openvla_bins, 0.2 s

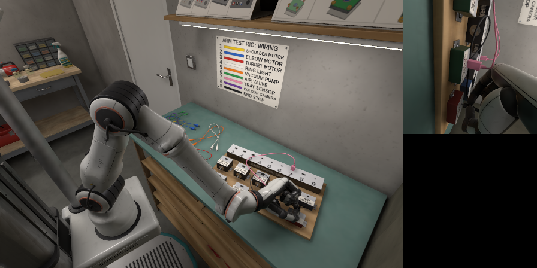R 351 275 714, 85 52 1, 36 -61 70, 0, tips 22 54 155, 26 78 158, 10 64 89, -14 61 80, -31 59 72. Base. Camera 731, -7 -80 -60

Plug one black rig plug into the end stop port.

128 129 128 128 128 128 0 128 128 128 128 128 128 128 128 128 128 128 128 128 128 128 128 128 128
